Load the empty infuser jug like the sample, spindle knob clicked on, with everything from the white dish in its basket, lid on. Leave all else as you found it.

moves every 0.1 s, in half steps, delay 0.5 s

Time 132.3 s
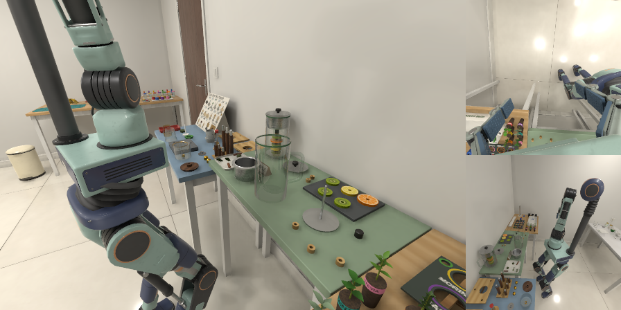C524 R439530286500600501428499570138e420427365

hold
B500498500
B501493500
B502486500
B502479500
B502473500
B503469500
B503467500
B503466500
B503467500
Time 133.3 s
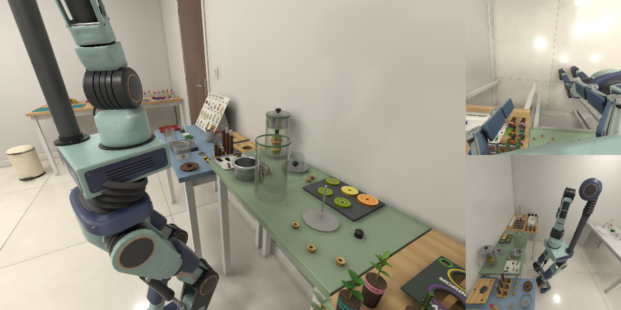C524 R444530283500600501428500570138e424427362

B503470500
B503474500
B503479500
B502485500
B501492500
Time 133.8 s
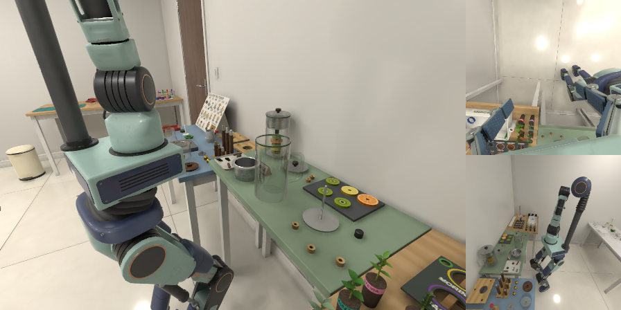C524 R457531272500600501428499570138e438427351

hold
hold
hold
hold
hold
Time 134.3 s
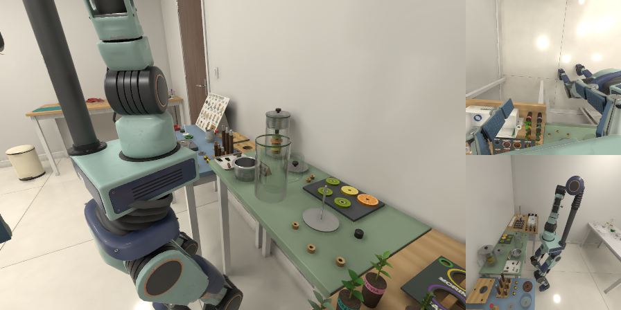C524 R466531266500600501428499570138e447427344

R518506522500502500460
R537514546500502500460
R553518567500504500460
R559522575500504500460
R564524580500504500460
R567524582500504500460
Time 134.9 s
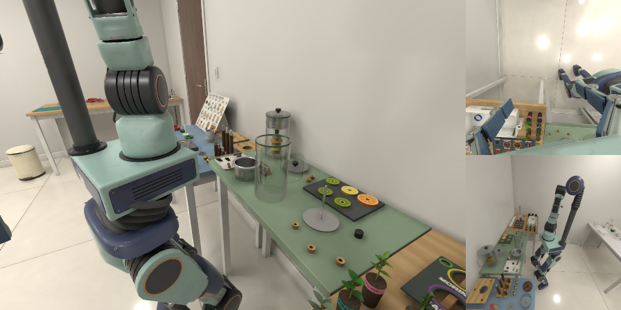C524 R466531266500600501428499570138e447427346

R565524583500504500472
R565524583502504499500
R567524582502506499500
R564524582
R565524583501504497500
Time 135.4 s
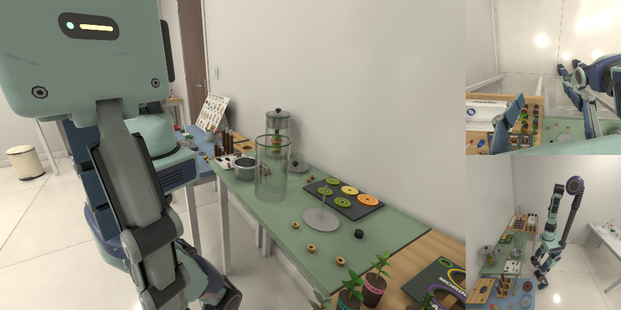C524 R481536285500600500431500572080e450424357

R565524583501504497500
R565524583502506499500
R567524582
R566524581502504499500
R564524582501506497500e522506482
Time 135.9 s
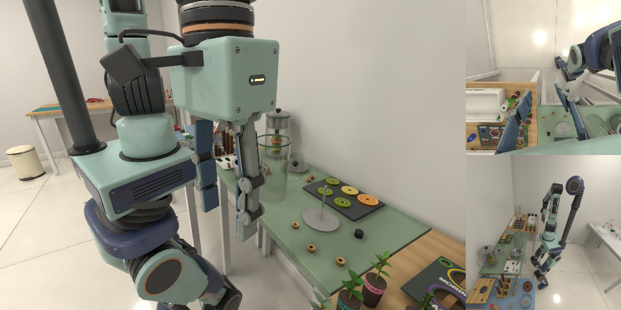C524 R498543307499600500434499575059e452423363

R565524583
R564522580501504497500
R567524582502504499500
R567524582502506499500
R565524583502506499500
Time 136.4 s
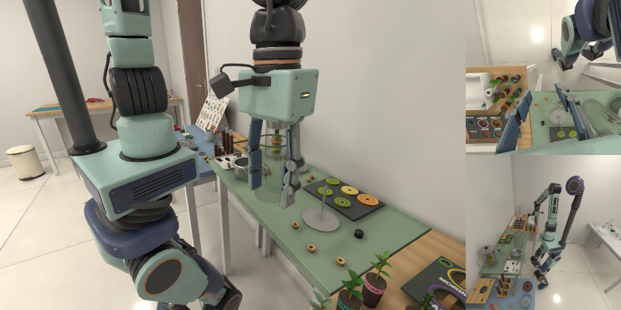C524 R516549330499600500438500578059e457424361

R565524583501506497500
R560522577e560524489
R554520569502504499500
R539514550
R525508530
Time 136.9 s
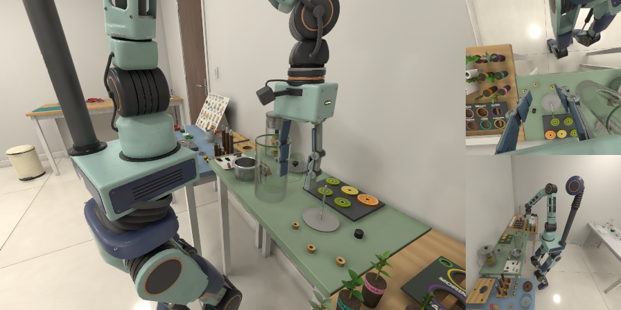C524 R534556352499600500441500581059e470428356

R512504514
hold
hold
hold
hold
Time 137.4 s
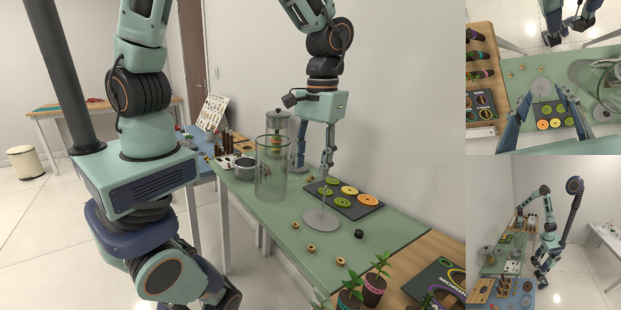C524 R547561369499600500444500583059e483433355

R518512509500502500500
R540526517500504500496
R560538525500506500500
R571546529500508500500
R575548531499508498500
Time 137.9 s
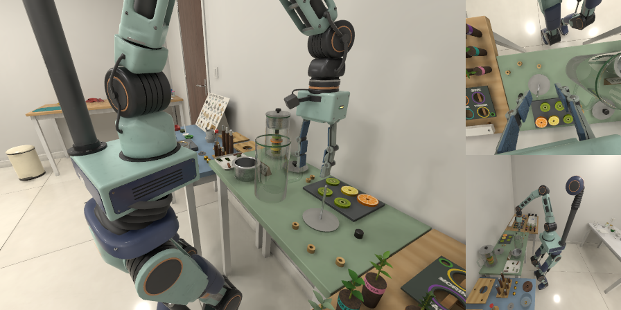C524 R548561370500600500444500583059e484433355

R575550531499508498500
R574554530501508497500
R568558528501508497500
R555562524501508497500
R540562517499506498500e545554508
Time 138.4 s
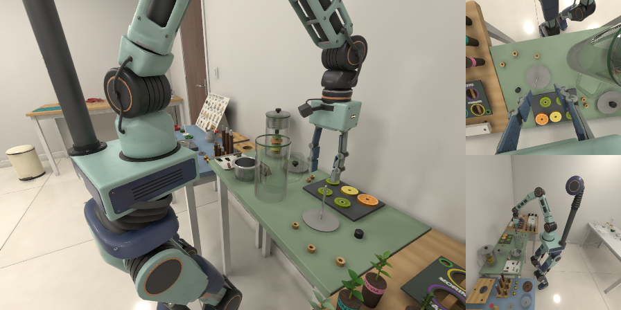C524 R562570375499600500448499585055e501444356

R522546507e528536501
R508528503501502497500
R501512502
R498506501
R500502500500500500500
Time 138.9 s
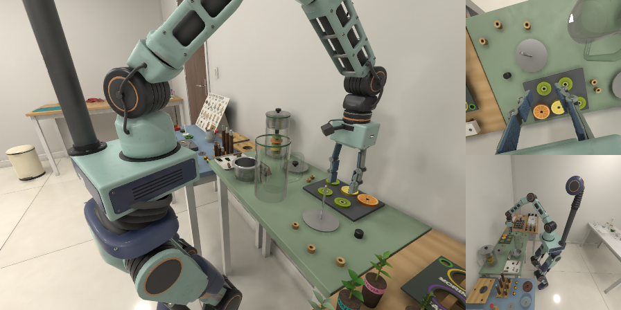C524 R579586383499600500454500589055e517461360

hold
hold
R500516500
R502534499
R501536497
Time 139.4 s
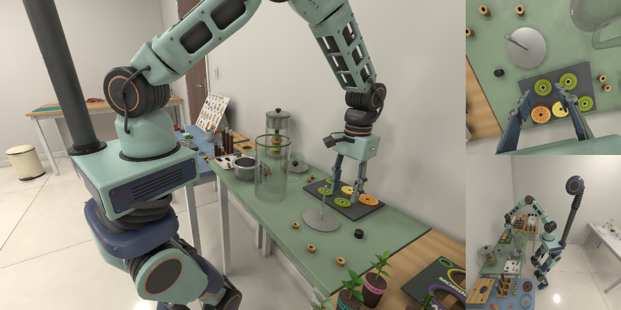C524 R581592384500600500456500590055e519463360

R499524498
R500512500
hold
hold
R500500500500500500485
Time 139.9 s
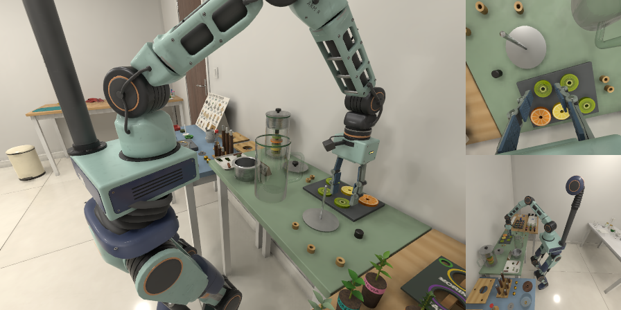C524 R581596383500600500456500590055e521466361

hold
hold
hold
hold
R500500500500500500490
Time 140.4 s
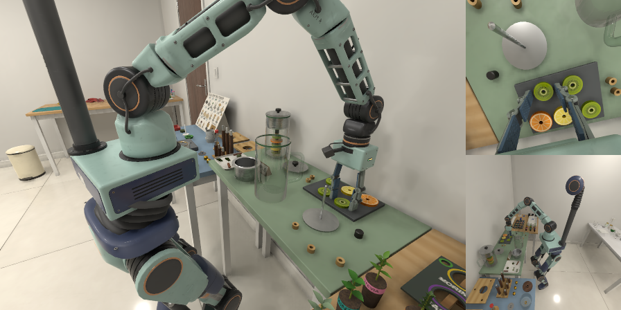C524 R581598383500600500456500590055e522467361

hold
R500502500500500500505
R500502500500500500505
hold
hold
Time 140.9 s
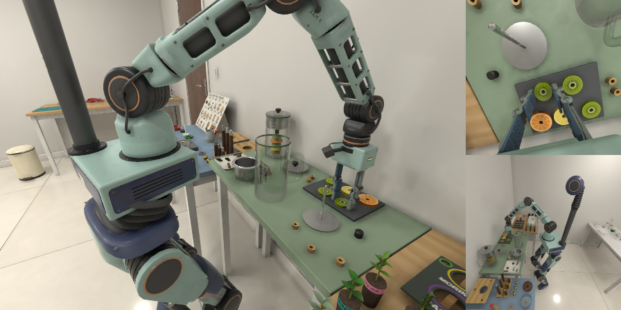C524 R581598383500600500456500590041e522467361

hold
hold
hold
hold
R500500500500500500497
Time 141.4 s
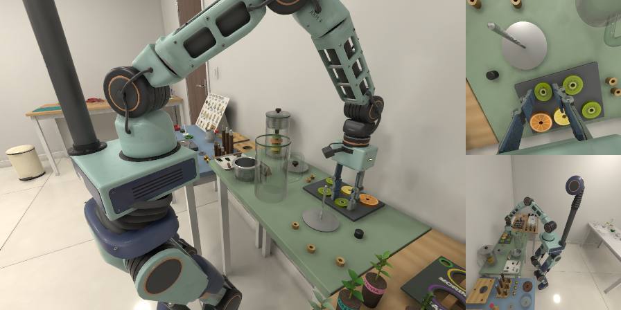C524 R581599383500600500456500590045e522467361

hold
hold
hold
R499474498
R496446497
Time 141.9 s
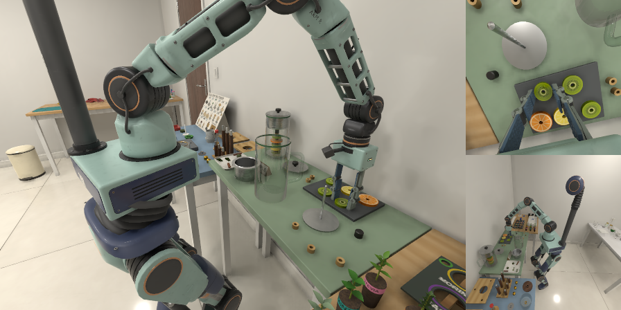C524 R581599383500600500456500590042e522467361

R488422490
R477414482
R467414470
R455424460
R450442456
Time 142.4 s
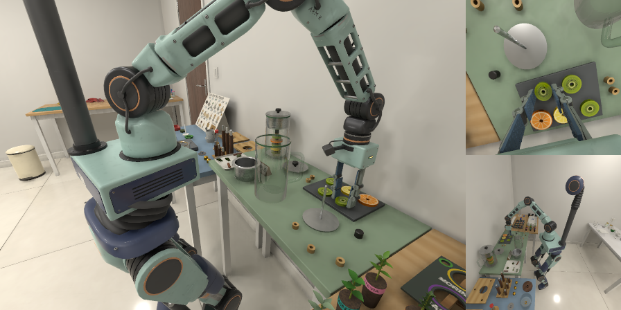C524 R581593383500600500456500590040e520464360

R450456456e447460476
R462472466
R478486480
R491494491
hold
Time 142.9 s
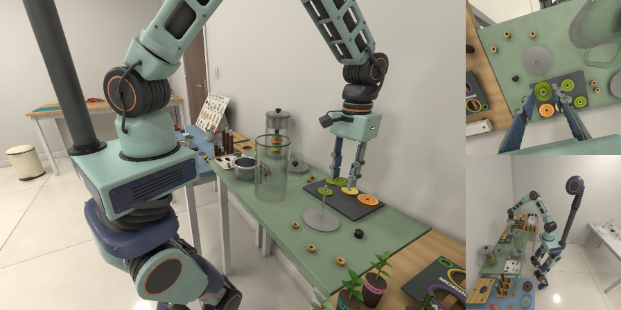C524 R571572375501600500456500590040e505447356

hold
hold
R500500500
hold
hold
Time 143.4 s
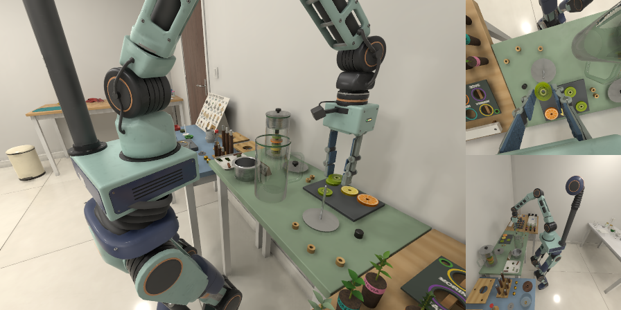C524 R565568369500600500456500590040e498443353

R480504497
R463508494
R466510495
R479510498
R491512500
R497516499
R500528500
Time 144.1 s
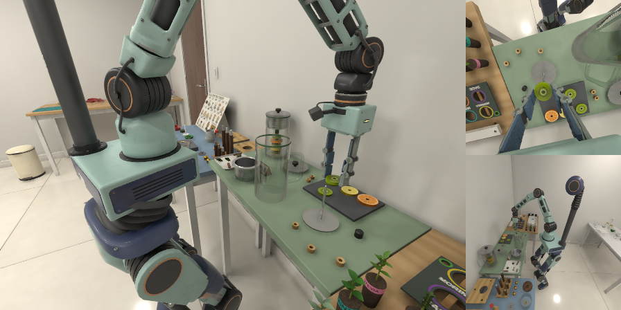C524 R561569369500600500456500590040e496442353

R501542502
R501568502
R502588499
R502592499
R500582500e546546499
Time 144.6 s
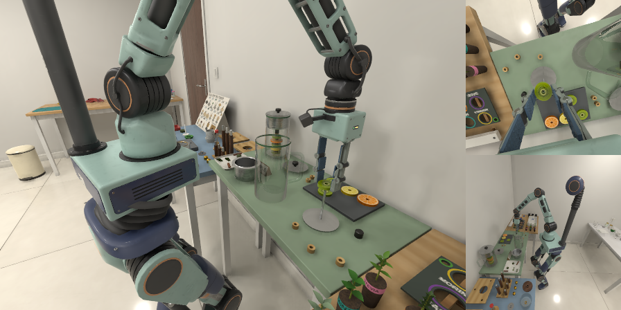C524 R558574368500600500456500590040e497442353

R500558500e530534498
R500532500
R500514500
R500506500500500500512
hold
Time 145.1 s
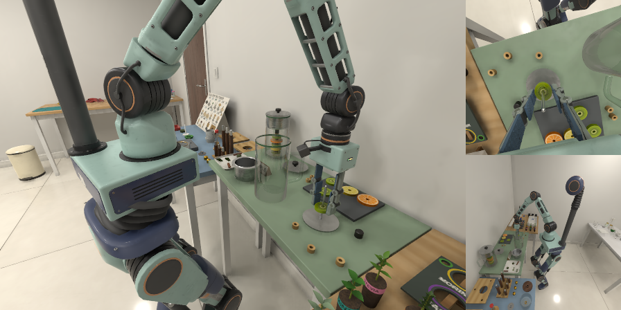C524 R559595368499600500456500590040e510454353

hold
hold
hold
hold
R489480497
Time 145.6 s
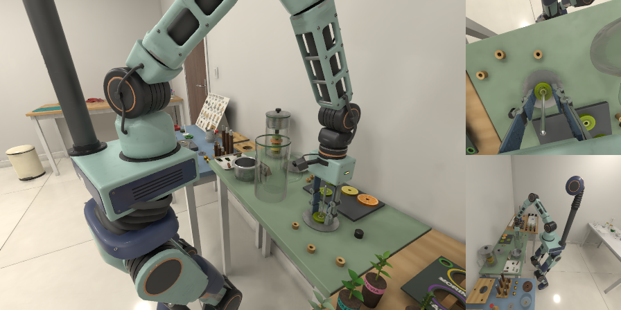C524 R559600369500600500456500590047e512457353

R476462492500500500478
R452460482
R432470477
R426484475500500500500
R434494478
R456504484
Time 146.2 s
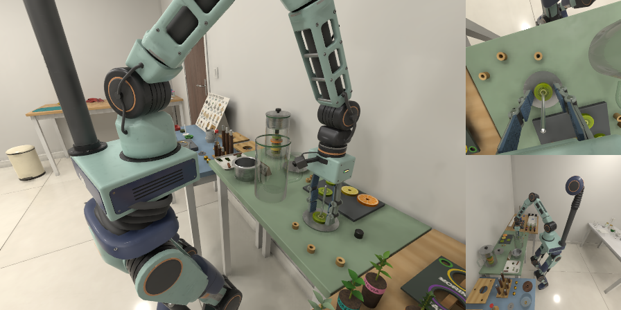C524 R556596368500600500456500590052e509453353

R478510491
R491510496
hold
hold
hold
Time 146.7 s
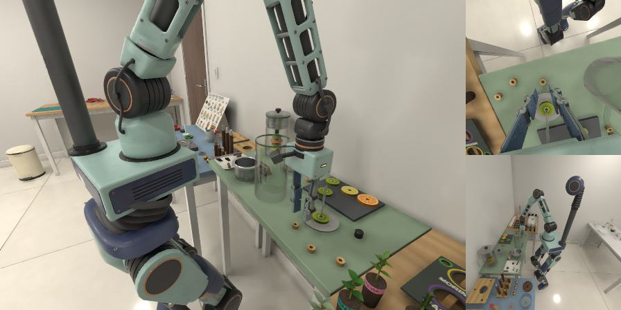C524 R540592362501600500456500590030e499444351

hold
R501520502
R499540503
R499542503
R500530500
R500516500
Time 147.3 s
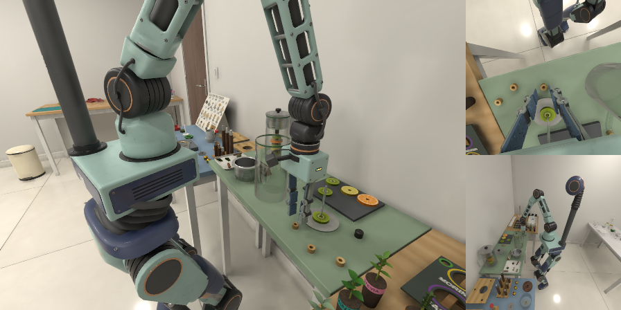C524 R539593362500600500456500590030e500445351

R502506499
hold
R502504499500500500490
R502504499500500500490
R502504499500500500490
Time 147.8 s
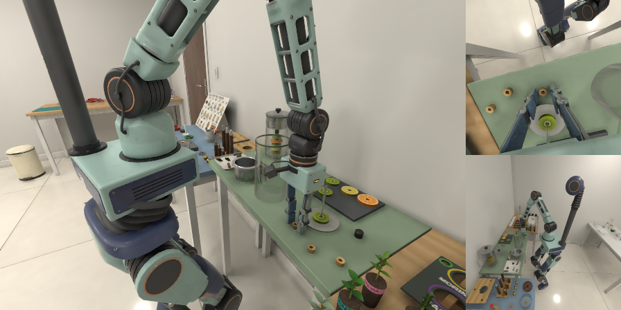C524 R539601362500600500456500590030e506450353

R500504500500500500488
hold
hold
hold
hold
R498478501
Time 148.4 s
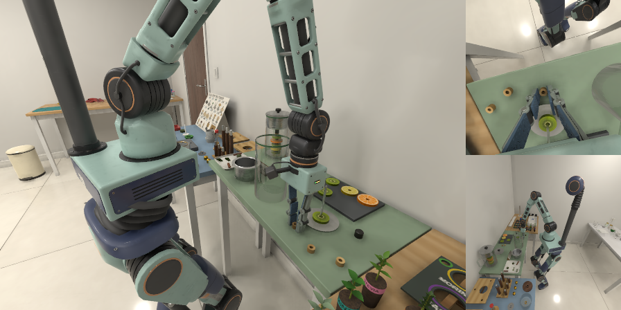C524 R539601362499600500456500590019e506450353

R498452501
R503426501
R508412503500500500500e435452488
R519408506
R534414509
R554428517
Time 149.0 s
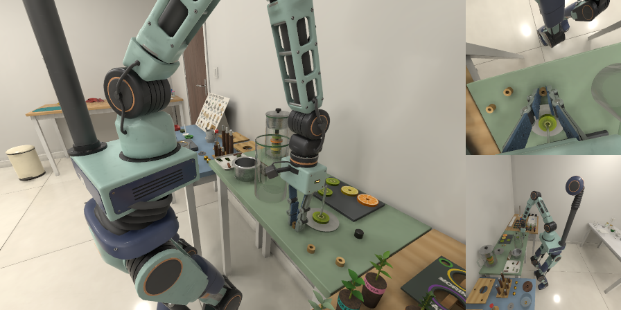C524 R539598362500600500456500590017e502447352

R567444522
R573460523
R567474522
R548490516
R527504509
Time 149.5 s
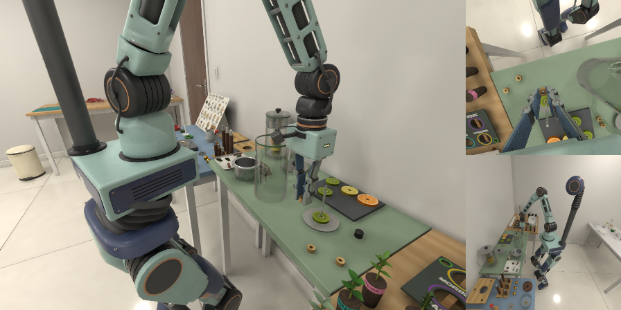C524 R544575364500600500456500590017e490437352

R511506503
hold
R500502500
hold
hold
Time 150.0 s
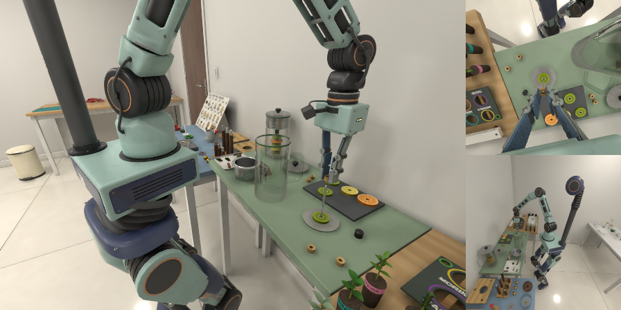C524 R560568369499600500456500590017e496441353

hold
R490506498
R483512498
R487514497
R496516500
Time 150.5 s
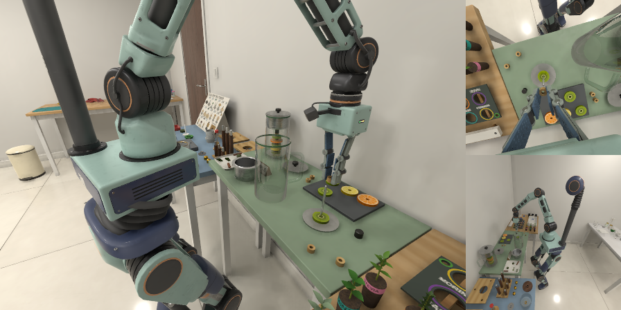C524 R561569369500600500456500590017e496441353

R501522502
R501532502
R500558500e531528491
R499582498
R500590500
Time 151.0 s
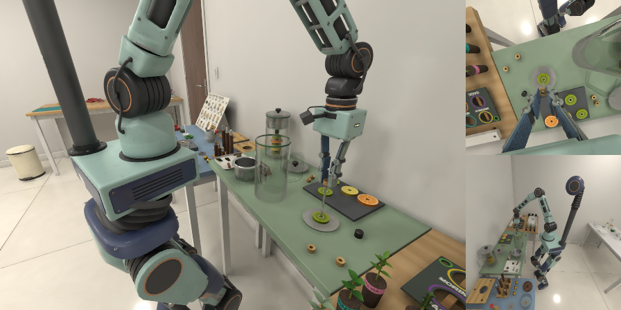C524 R559572369500600500456500590017e496442353

R501582502
R500560500
R500536500
R500516500
R500506500500500500511
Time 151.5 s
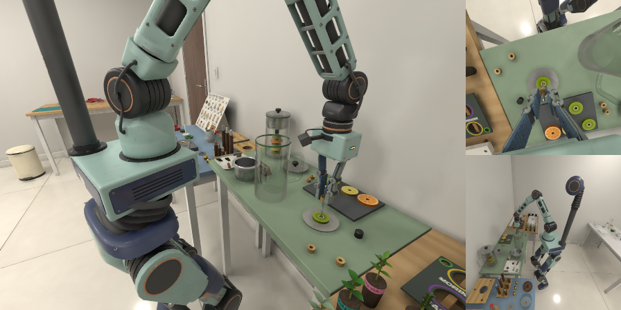C524 R559589369499600500456500590017e506450352

hold
hold
hold
hold
hold
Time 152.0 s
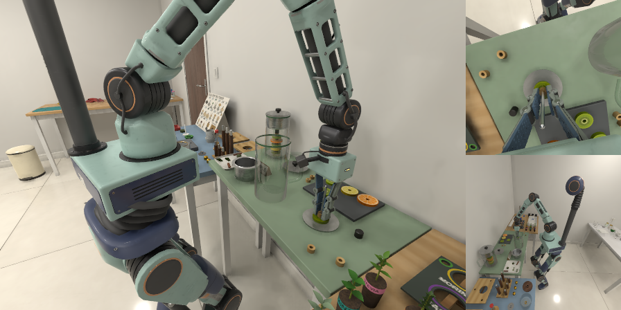C524 R559598369500600500456500590020e511456353

R508482507500496500500
R516464514500490500534
R523466518500480500500
R523482518500468500500
R525492523500462500500
R529494526499462498500
R531496529500462500500
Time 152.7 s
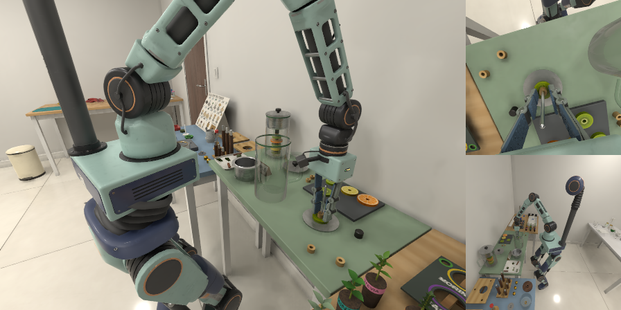C524 R560596370500600500454500589028e510454353

R533498528500462500500e517522494
R533498526500464500500e517524494
R532496526500464500500e517522498
R533496528499462498500
R533498528499462498500
